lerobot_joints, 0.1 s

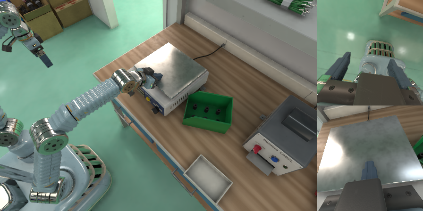R joints -37 33 -51 65 11 36 -7, 739 -252 129, 81 -6 -59, -7 -100 0, 0. L joints -24 11 1 64 -20 112 18, 424 204 186, 0 0 -100, 0 -100 0, 94. Torso joints 244. Camera 343 -639 806, 36 36 -86, 67 -74 -3
{"right_j1.pos": -37.2, "right_j2.pos": 33.4, "right_j3.pos": -51.2, "right_j4.pos": 64.7, "right_j5.pos": 11.1, "right_j6.pos": 35.8, "right_j7.pos": -6.6, "right_grip.pos": 0, "left_j1.pos": -23.7, "left_j2.pos": 11.0, "left_j3.pos": 0.7, "left_j4.pos": 63.9, "left_j5.pos": -19.9, "left_j6.pos": 112.4, "left_j7.pos": 17.9, "left_grip.pos": 100, "t1.pos": 244.2}

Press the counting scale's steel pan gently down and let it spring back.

{"right_j1.pos": -36.8, "right_j2.pos": 33.8, "right_j3.pos": -50.8, "right_j4.pos": 66.3, "right_j5.pos": 11.2, "right_j6.pos": 34.9, "right_j7.pos": -6.8, "right_grip.pos": 0, "left_j1.pos": -23.6, "left_j2.pos": 11.3, "left_j3.pos": 0.7, "left_j4.pos": 63.5, "left_j5.pos": -19.9, "left_j6.pos": 112.6, "left_j7.pos": 17.8, "left_grip.pos": 100, "t1.pos": 243.6}
